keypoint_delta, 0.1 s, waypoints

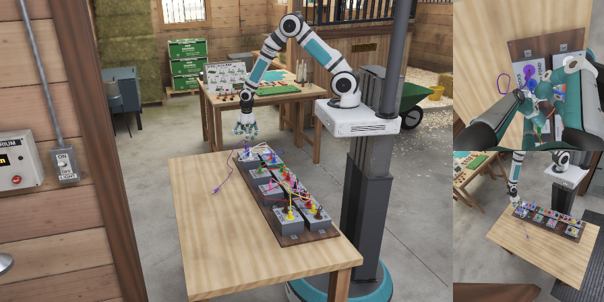R 71 730 1753, -4 100 8, 63 9 -77, 49, tips 0 28 100, 26 -8 108, 21 28 147, -20 28 147, -26 -8 108. Base. Camera 891, -2 42 91, 100 5 0

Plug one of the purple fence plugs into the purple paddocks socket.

R494497509518506487502495475t500500500i500500500m500499500r501499500l500500501 B500500500
